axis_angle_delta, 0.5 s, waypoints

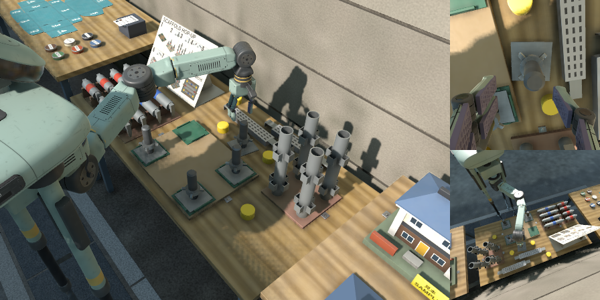R 863 -161 867, -1 0 -100, 86 -51 -1, 66. Base. Camera -137 -726 1770, 61 39 -69, 54 -84 0

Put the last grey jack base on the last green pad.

position: 1.0 -0.9 -0.7; rotation: -0.04 -1.00 0.09 0.7
base: 0.0 0.0 0.0
